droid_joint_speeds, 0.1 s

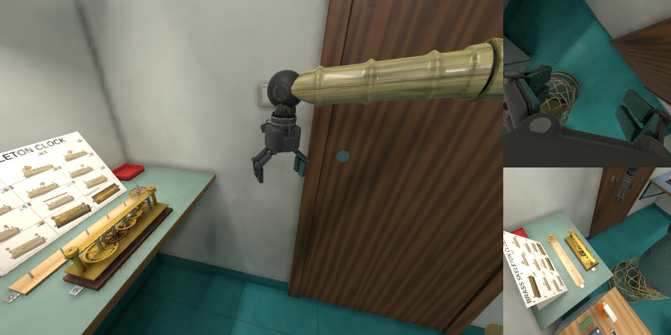R joints 152 47 47 116 -52 -83 51, 593 -233 1068, 0 0 -100, 0 -100 0, 112. Torso joints 472. Base. Camera 139 -26 1350, 86 -24 -46, -27 -96 0

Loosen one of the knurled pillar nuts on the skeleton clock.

[0.03, 0.03, 0.00, 0.02, 0.00, -0.01, 0.00, 0.00, 0.000, 0.070, 0.001, 0.55]
